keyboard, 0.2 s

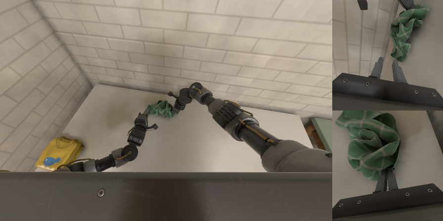R 53 756 485, -29 95 13, 38 -1 92, 6. L -122 675 418, 14 34 93, -5 94 -33, 27. Base. Head 0 57. Camera 1572, 0 84 54, 100 0 0

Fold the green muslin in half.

R> x5
